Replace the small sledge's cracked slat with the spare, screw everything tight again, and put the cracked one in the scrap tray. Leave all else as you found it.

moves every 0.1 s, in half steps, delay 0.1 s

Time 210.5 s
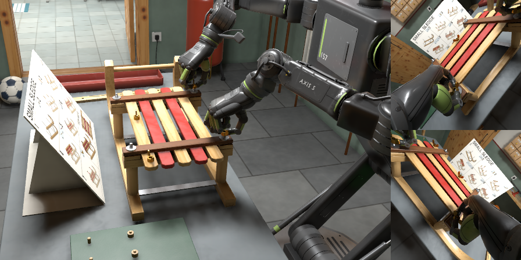C529 R506635550500600499419500441003t518536606i518562607m507545562r490543556l478542551e535585642 L522635483500600500600500492004t518468607i519442608m507455563r490457556l478458551e595592421

hold
hold
R504498501 L502498501
R501492503
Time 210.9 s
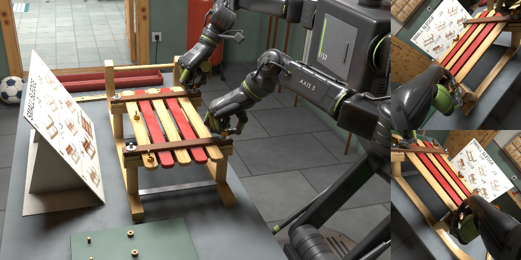C529 R506635550501600500419500441002t519537606i518562607m507545562r490543556l478542551e535586642 L522635483500600500600500492004t518468607i519442608m507455563r490457556l478458551e595592421

R497494501
R496498499
R502500494
R507500494
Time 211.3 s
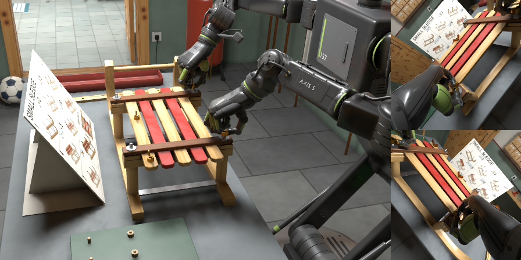C529 R505634550501600500419500441002t518536606i518562607m507545562r490543556l478542551e534585641 L522635483500600500600500492004t518468607i519442608m507455563r490457556l478458551e595592421

R511500500
R511500506t501506497i501495498
R507498509
R500500511
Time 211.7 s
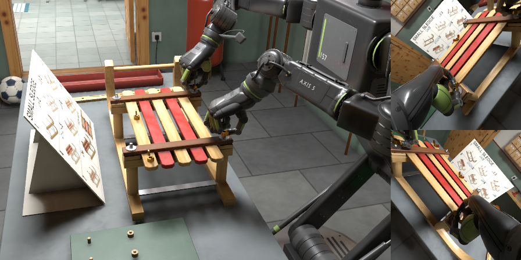C529 R507635550500600500419500441002t518536606i518562607m507545562r490543556l478542551e535586642 L522635483500600500600500492004t518468607i519442608m507455563r490457556l478458551e595592421

R495500509
R492500505
R493500497e497494497
R497500490
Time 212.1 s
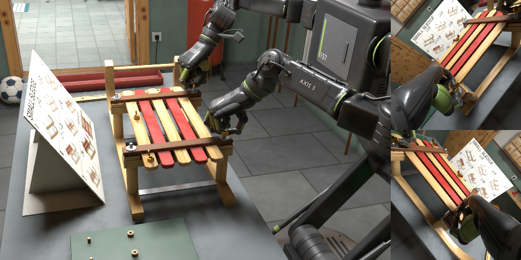C529 R505635551501600500419500441002t519537606i518562607m507545562r490543556l478542551e535585642 L522635483500600500600500492004t518468607i519442608m507455563r490457556l478458551e595592421

R504500491
R507502492
R507502498
R505502504
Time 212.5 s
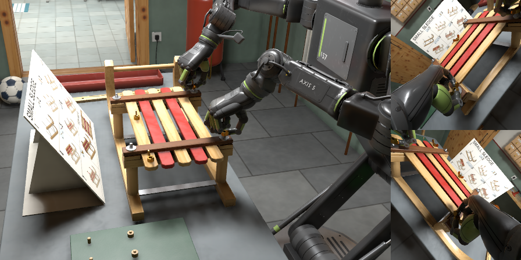C529 R505635550500600500419500441002t517536605i518562607m507545562r490543556l478542551e534585641 L522635483500600500600500492004t518468607i519442608m507455563r490457556l478458551e595592421

hold
hold
R503498503
R503496503
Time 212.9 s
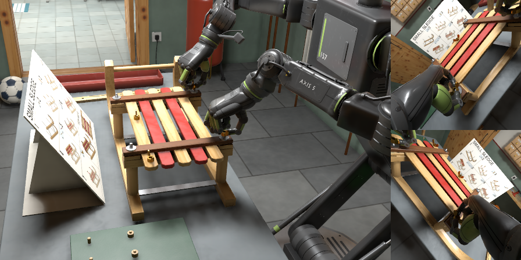C529 R505635550501600500419500441002t518537605i518562607m507545562r490543556l478542551e535585642 L522635483500600500600500492004t518468607i519442608m507455563r490457556l478458551e595592421

R504496501
hold
hold
hold
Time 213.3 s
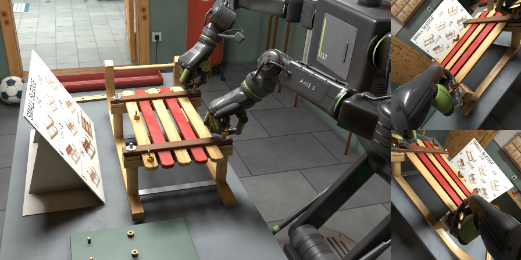C529 R506635550501600500419500441002t518537606i518562607m507545562r490543556l478542551e535585642 L522635483500600500600500492004t518468607i519442608m507455563r490457556l478458551e595592421

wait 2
R502500501
hold
R502500501
hold
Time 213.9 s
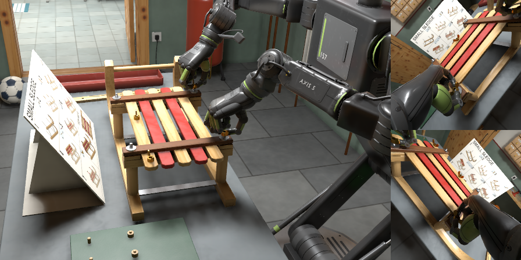C529 R506635550500600500419500441002t518537605i518562607m507545562r490543556l478542551e535585642 L522635483500600500600500492004t518468607i519442608m507455563r490457556l478458551e595592421

hold
R502498501
R504496501
R503496499
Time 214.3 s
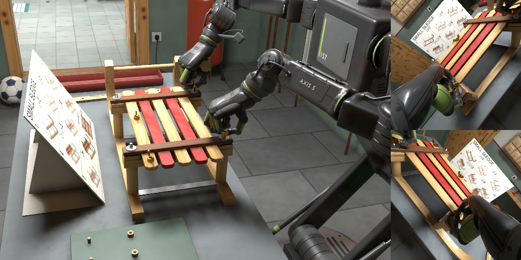C529 R506635550501600500419500441002t518537605i518562607m507545562r490543556l478542551e535585642 L522635483500600500600500492004t518468607i519442608m507455563r490457556l478458551e595592421

R501494498
R498494499
hold
hold
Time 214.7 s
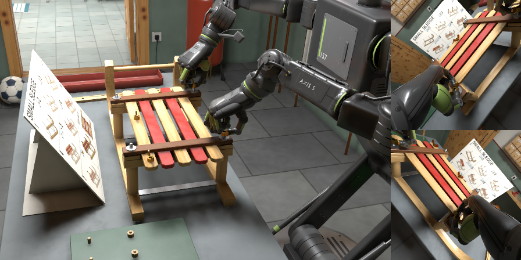C529 R505634550501600500419500441002t519537606i518562607m507545562r490543556l478542551e535585642 L522635483500600500600500492004t518468607i519442608m507455563r490457556l478458551e595592421

R502500501
hold
R502500501
R502500501
hold
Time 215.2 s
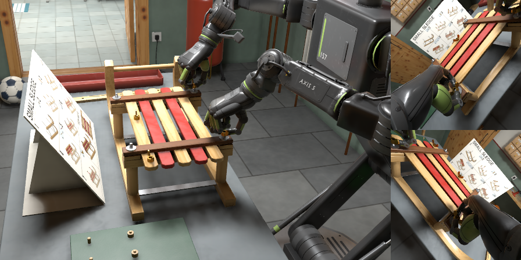C529 R505635550501600500419500441002t519537606i518562607m507545562r490543556l478542551e535585642 L522635483500600500600500492004t518468607i519442608m507455563r490457556l478458551e595592421

R502500501
hold
R504500501
hold
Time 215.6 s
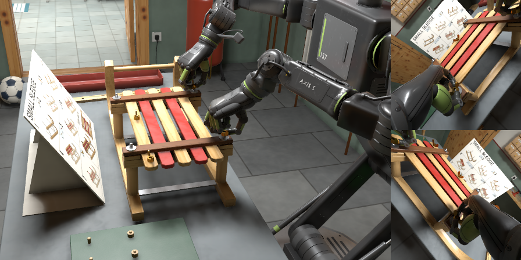C529 R505635550501600500419500441002t519537605i518562607m507545562r490543556l478542551e535585642 L522635483500600500600500492004t518468607i519442608m507455563r490457556l478458551e595592421

R503498503
R503496503
hold
R500498500
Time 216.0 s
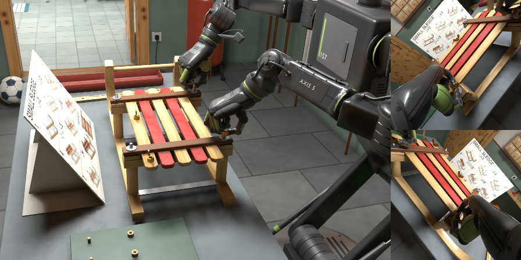C529 R506635550501600500419500441002t519537605i518562607m507545562r490543556l478542551e535585642 L522635483500600500600500492004t518468607i519442608m507455563r490457556l478458551e595592421

R500500500
hold
R502502501
hold
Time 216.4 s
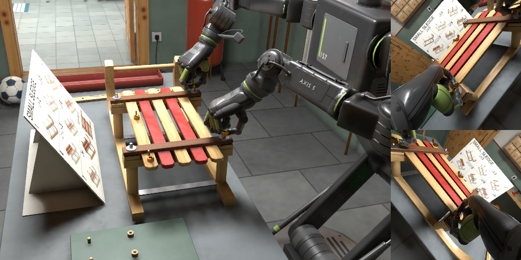C529 R505635550501600500419500441002t519537605i518562607m507545562r490543556l478542551e535585642 L522635483500600500600500492004t518468607i519442608m507455563r490457556l478458551e595592421

R506498502
R504496501t500504499i501494498
hold
R500498500
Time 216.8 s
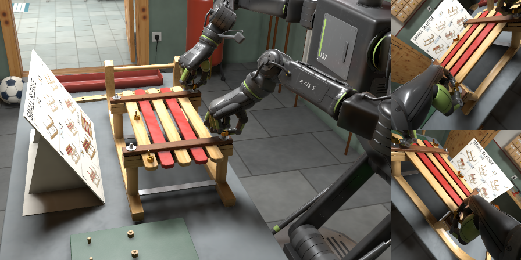C529 R506635550501600500419500441002t518537606i518562607m507545562r490543556l478542551e535585642 L522635483500600500600500492004t518468607i519442608m507455563r490457556l478458551e595592421

R500500500
R502502501t501506497
hold
R502500501
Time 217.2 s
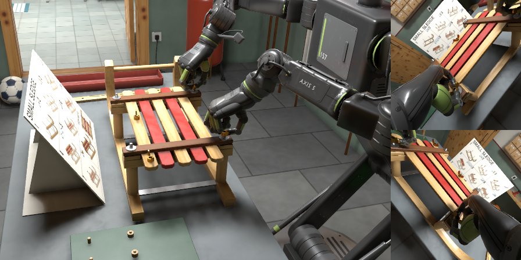C529 R505635550501600500419500441002t518536606i518561607m507545562r490543556l478542551e535585642 L522635483500600500600500492004t518468607i519442608m507455563r490457556l478458551e595592421

R502500501
R502502501
hold
R502500501
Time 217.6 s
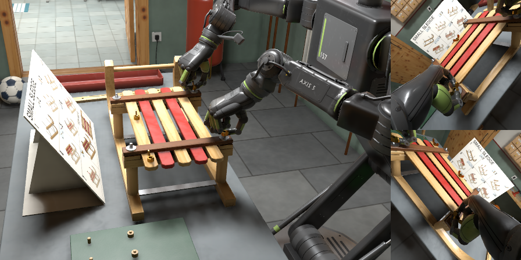C529 R506636550501600500419500441002t518536606i518561607m507545562r490543556l478542551e535586642 L522635483500600500600500492004t518468607i519442608m507455563r490457556l478458551e595592421

R500500500
R502502501
hold
R502502501
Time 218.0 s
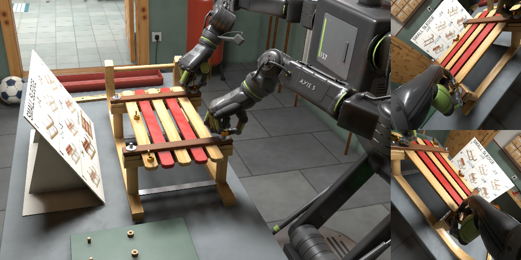C529 R505636551500600499419500441002t518536606i518561607m507545562r490543556l478542551e535586642 L522635483500600500600500492004t518468607i519442608m507455563r490457556l478458551e595592421

hold
R502502501499500502500
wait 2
R502500501500500500500
R502498501
hold
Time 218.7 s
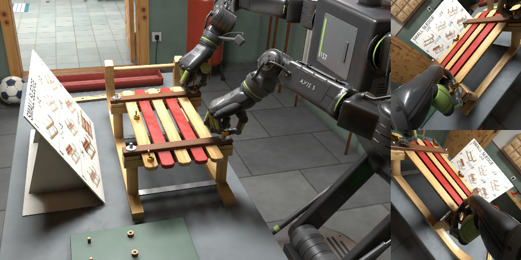C529 R505636550499600499419499441002t518536606i518561607m507545562r490543556l478542551e535586643 L522635483500600500600500492004t518468607i519442608m507455563r490457556l478458551e595592421

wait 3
L502502501
L502506501
hold
hold
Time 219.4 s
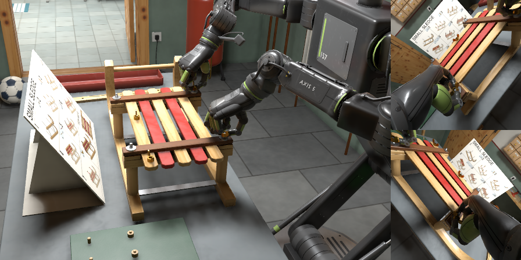C529 R506636551499600499419499441002t518536606i518561607m507545562r490543556l478542551e535586643 L522636483500600500600500492004t518468607i519442608m507455563r490457556l478458551e595592421

L502498501
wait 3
Rt500504498i500497499 Lt501496498i500505497
Rt500501500i500499500 Lt500499500i500501500
Rt500498500i500502500 Lt500502500i500498500
Rt500496501i500504500 Lt500504501i500496500
Rt499492500i499507500m500499502r500499501l500499501 Lt499508499i499490499m500501502r500501501l500501501
R502500501t499491500i499506500m500499506r500500503l500500503 Lt499509500i499489499m500501505r500503503
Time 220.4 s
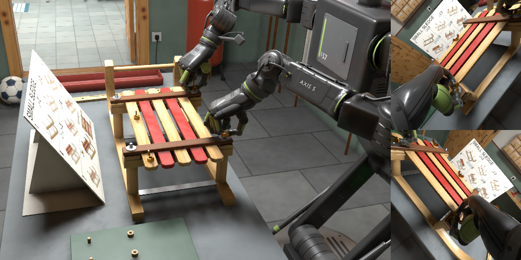C529 R506636551499600499419499441005t518534606i518563607m507545562r490543556l478542551e535586643 L522636483500600500600500492007t518470607i519440608m507455563r490457556l478458551e595592421

Rr500498506l501498505 Lt499504499i498493499m500502507r500502506l501502505
Rm500500506r500499503l500499503 Lt500500499i499498500m500501507r500501504l501501504
R502488501m500500506r500497504l501498503 L502490501m500500506r500500503l501502504
R502470501m500500502r500498504l501499503 L502474501t500499500r500500502l501501503
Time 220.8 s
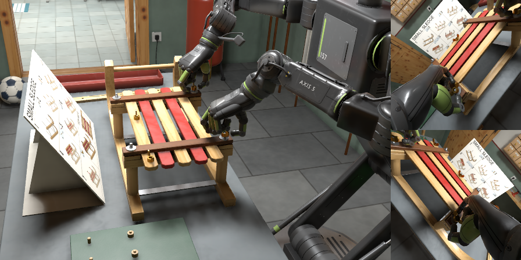C529 R505636551499600499419499441016t517525606i517569607m507544569r490541561l478540555e535586643 L522636483500600500600500492018t517477607i517430607m507457570r490460561l478461555e595592421

R497456497m499500503l501499503 L499462497r500500502
R488456487 L489460494r500500502
R475466471r500501501l500500501 L473466486r500500502l500500501
R454482452r500501501 L452482473r500500502l500500501
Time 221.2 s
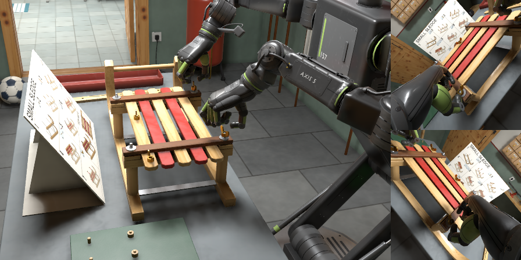C529 R504629549499600499419499441017t517525606i517569607m506544573r490539565l479539559e534583641 L521629482500600500600500492017t517476607i517431608m507457574r490460564l479462558e595590421

R440496439 L435494462r500500502
R434502432e466496427 L426500457l500499501
R433502429500498500500 L423502456
R433502429 L422502457e466500521
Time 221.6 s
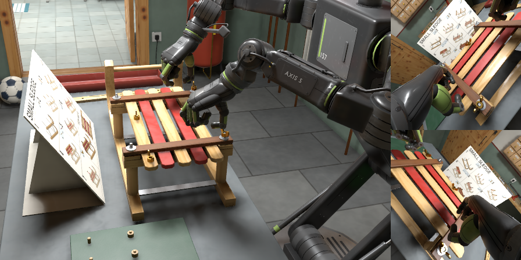C529 R490627535500600499419500441017t517525606i517569607m506544574r490540566l479539559e526582623 L505627473501600500600499492017t517475607i517431608m507457574r490460566l479461559e588590424

R434504432500500500500 L424502458e465500523
R435504435 L430502460e465500525
R441502441 L437502463e467502526
R451500449 L447500469e469498525
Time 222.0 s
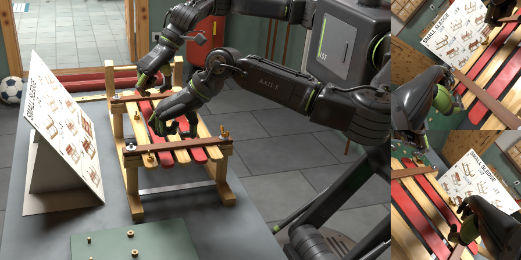C529 R477628521501600500420501441017t517525606i517569607m506544574r490540566l479539559e522583608 L491629465501600500600499492017t517475607i517431608m507457574r490460566l478461559e583589428

R460502459499500502500 L457500477e471504525
R470502472 L468500483e477504521
R481500482 L478500490
R492500493 L491498496
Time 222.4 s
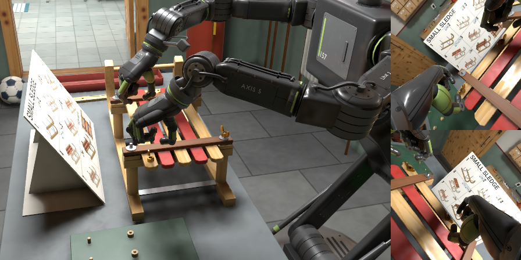C529 R466629510501600500420500441017t517525606i517569607m506544574r490540566l479539559e522583593 L480629458501600500600499492017t517475607i517431608m507457574r490460566l479461559e576589434

hold
hold
hold
hold
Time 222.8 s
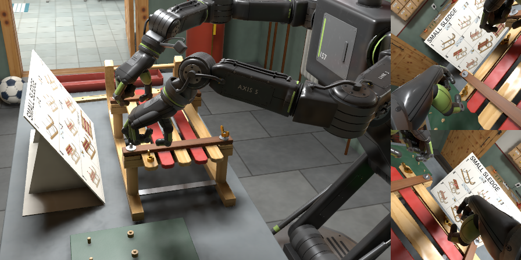C529 R466629510500600500420500441017t517525606i517569607m506544574r490540566l479539559e522583593 L479629458500600500600500492017t517475607i517431608m507457574r490460566l479461559e576589434

hold
hold
R503498503
hold
L503496503
hold
L501496503
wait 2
R505512498500496500500 L503514508
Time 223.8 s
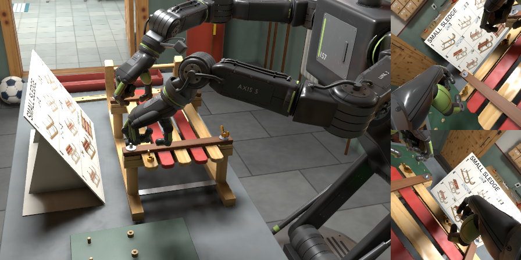C529 R466629510500600500420500441017t517525606i517569607m506544574r490540566l479539559e522583593 L479629458500600500600500492017t517475607i517431608m507457574r490460566l479461559e576589434

R507528494 L505530510
R507538494502496501500 L503538508
R503538497 L503536503
R502532501 L503532503
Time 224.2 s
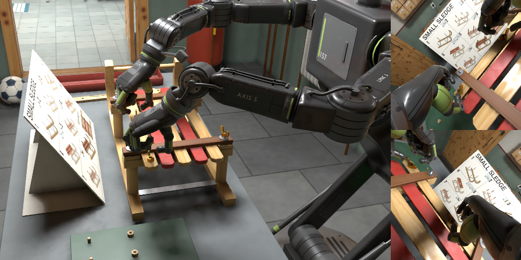C529 R466637508500600501421501438017t517525606i517569607m506544574r490540566l479539559e522588591 L479637459500600500600500492017t517475607i517431608m507457574r490460566l479461559e576593434

R503522503 L503524503
R503512503 L503510503
hold
hold
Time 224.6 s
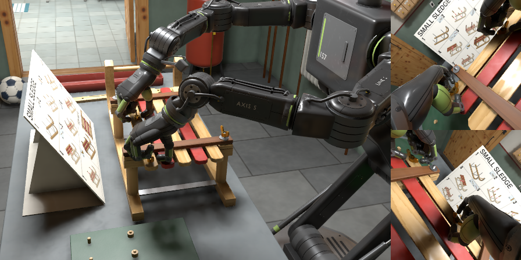C529 R466640508500600501421500438017t517525606i517569607m506544574r490540566l479539559e522589591 L479640459500600500600500492017t517475607i517431608m507457574r490460566l479461559e576595434

Rt500505500i500496501 Lt500495500i500505500
hold
Ri500495500 Li500505500
Ri500500499 Li501505500
Rt500501500 Lt500499500i501505500
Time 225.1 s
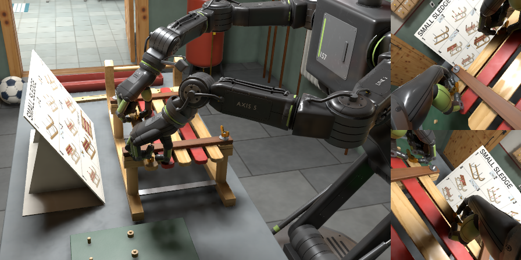C529 R466640508500600501421500438011t517529606i517567608m506544574r490540566l479539559e522589591 L479640459500600500600500492010t517471607i518436608m507457574r490460566l478461559e576595434

Rt500502500 Lt500498500i501505500
Rt500498499i500497499 Lt500497500i500505500
Rt500500499i501495499m500500498r500500498l500501499 Lt500496500i500505500
Rm501500497r500500497l501500497 Lt500500499i500501499
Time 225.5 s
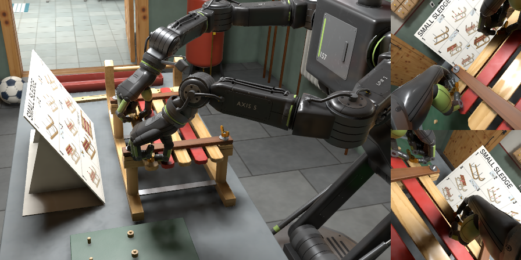C529 R466640508500600501421500438010t517530606i517568608m506544574r490540566l479539559e522589591 L479640459500600500600500492005t517469607i518441608m507457574r490460566l478461559e576595434

Rm501500497r500500497l501500497 Lt501497498i501503498m500500499r500500498l500500499
Rt500502499i500495498m500500497r500500497l501500497 Lt501494496i501505496m500500497r500500497l501500497
Ri501495498m500500497r500500497l500500498 Li501506497r500500497
Rt500503499i501494497m500500497r500500497l500500498 Lt500493497i501508497m500500497r500500497l501499497
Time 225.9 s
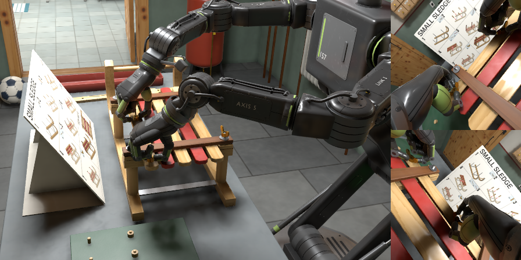C529 R466640508500600501421500438009t517531605i517566608m507544570r490540562l479539556e522589591 L479640459500600500600500492004t518468606i519442608m507456572r490460564l479461558e576595434

R503498503m500500497r500500497l500501498 Lm500500497r500500497
Rm500500497r500501497l501501498 Lm500500497r500500497l500500498
Rt500503500i501493498m500500497l500501498 Li502508496m500500497r500500497l500500498
Ri501493498m500500497l500501498
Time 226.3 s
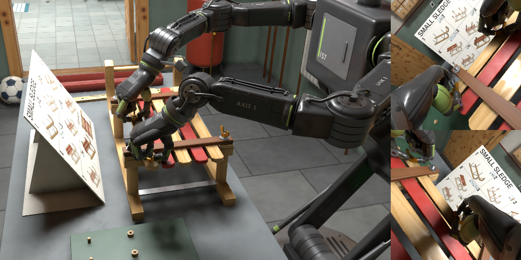C529 R466640508500600501421500438006t517533604i518565607m506544566r490540558l479540553e522590591 L479640459500600500600500492004t518468607i518442608m507456568r490460561l479460555e576595434

Rm500501498r499501499 Lm500500497r500499497l500499498
R503498503t501502499i502492497l500501499
Rr500501499 Lm500500497l500499498
Rt500502499i501492497r500501499
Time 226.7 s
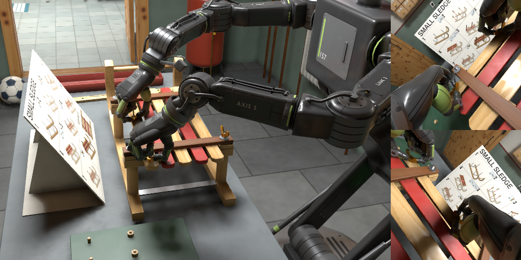C529 R466640508500600501421500438003t518536604i518564608m506545563r490541557l478541551e522589591 L479640459500600500600500492003t518467607i519442608m507456565r490459558l479459552e576595434

Rt500502500r500501499 Lm500499498r500499499l500499499
Rr500501499
Rt500501500i501496499
R509498505t500500499i501500500r500499500 Lr499498499
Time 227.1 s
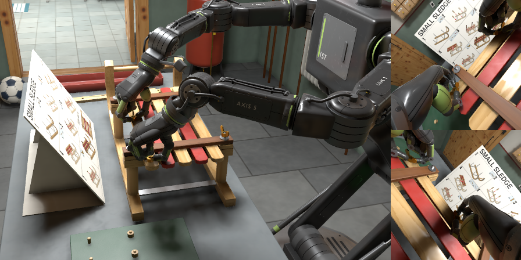C529 R466640508500600500421500438003t518536605i518563608m506545563r490543556l478542551e522589591 L479640459500600500600500492004t518467607i519442608m507455562r490459556l478458551e576595434

Rt500497501i500502500
Rt500495501i500503499
hold
hold
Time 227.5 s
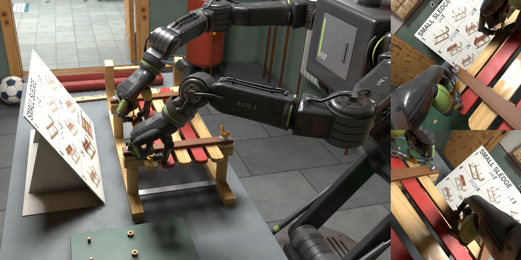C529 R466640508500600500421500438007t518534605i518567608m506545563r490542556l478542551e522589592 L479640459500600500600500492004t517467607i519442608m507455562r490457556l478458551e576595434

Rt500499499
Rt500500499
hold
R502494501
hold
Rt500499500m500500501r500500501
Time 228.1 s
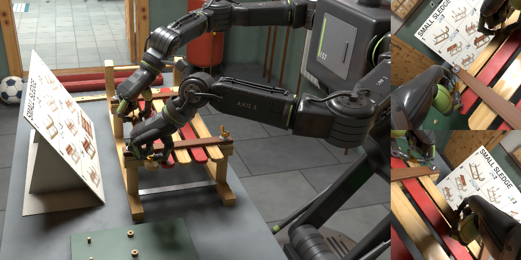C529 R466640508500600501421500438010t518532604i518568608m506545563r490542556l478542551e522589591 L479640459500600500600500492004t517467607i519442608m507455562r490457556l478458551e576595434

Rt500497501i500499500m500499505r500499504l500499501
Rm500498507r500499503l501498505
R503498503t500497501m500499507r500499506l500499504
Rt500498501m500500506l500499503
